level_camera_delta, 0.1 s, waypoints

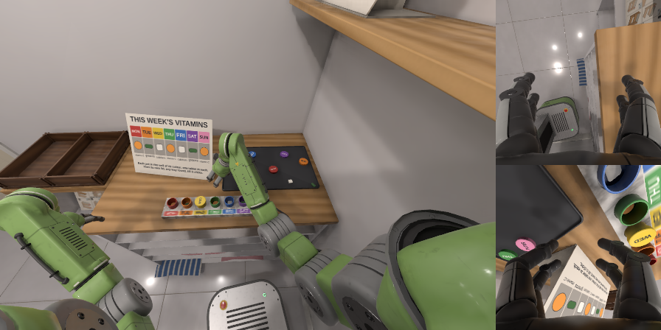R -125 598 446, -30 93 20, -58 -1 -82, 59, tips 18 -37 147, 18 37 147, -18 37 146, -18 -37 146. L -559 583 171, -28 96 3, 10 0 100, 126, tips 18 74 147, 18 -74 147, -18 -74 147, -18 74 147. Base. Camera 695, 0 76 65, 100 0 0

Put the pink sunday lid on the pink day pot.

R540500580501506499499t500500500i500500500m500500500r500500500 L500500500500502500500 B500500500
